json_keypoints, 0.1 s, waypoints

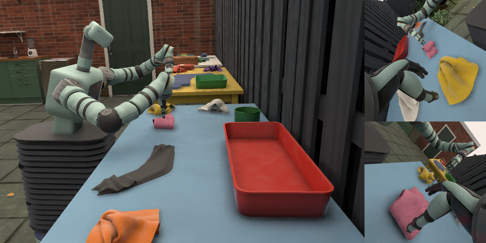R 515 -106 80, -2 17 -99, -12 98 17, 81, tips 13 -11 103, 18 89 104, 3 89 106. L 511 254 152, 0 0 -100, -21 98 0, 50, tips 13 -8 105, 18 -71 105, 3 -71 105. Base. Camera 684 -1428 425, -6 96 -29, 100 5 -4
{"right": {"points": [517.8, -126.3, 197.7, 521.3, -154.9, 70.9, 509.2, -56.6, 88.2], "thumb": [12.6, -10.6, 103.2], "index": [18.2, 89.3, 104.0], "middle": [3.0, 89.3, 105.7]}, "left": {"points": [511.0, 253.7, 272.2, 503.9, 288.0, 152.2, 518.8, 219.8, 152.1], "thumb": [12.6, -8.2, 104.7], "index": [17.7, -70.5, 105.4], "middle": [3.4, -70.7, 105.2]}, "base": [0.0, 0.0, 0.000]}

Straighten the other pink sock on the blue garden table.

{"right": {"points": [516.7, -136.5, 164.6, 519.2, -156.2, 36.0, 507.8, -59.2, 60.3], "thumb": [12.7, -11.0, 103.5], "index": [18.1, 89.6, 104.8], "middle": [3.1, 88.6, 105.5]}, "left": {"points": [511.9, 253.2, 271.8, 504.2, 287.8, 151.9, 519.4, 219.8, 151.6], "thumb": [12.9, -8.2, 104.9], "index": [17.7, -70.7, 105.4], "middle": [3.5, -70.3, 105.2]}, "base": [0.0, 0.2, 0.000]}
